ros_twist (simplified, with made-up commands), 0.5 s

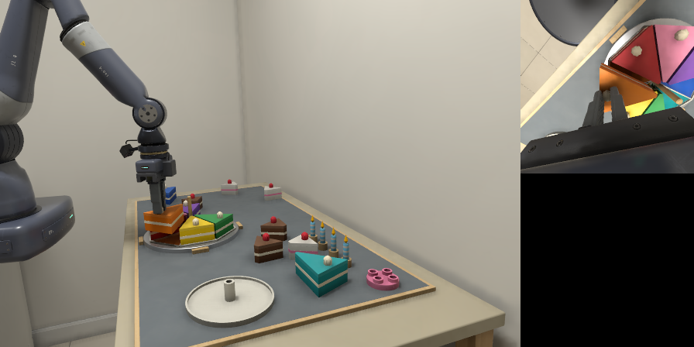R 411 3 118, -1 0 -100, 26 97 0, 14. Base. Camera 540 -864 348, 13 97 -19, 99 -15 -5

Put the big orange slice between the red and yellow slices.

twist: {linear: {x: 0.002, y: 0.001, z: -0.027}, angular: {x: 0.00, y: 0.00, z: 0.00}}
gripper: {position: 0.009}
cmd_vel: {linear: {x: 0.000, y: 0.000}, angular: {z: 0.000}}
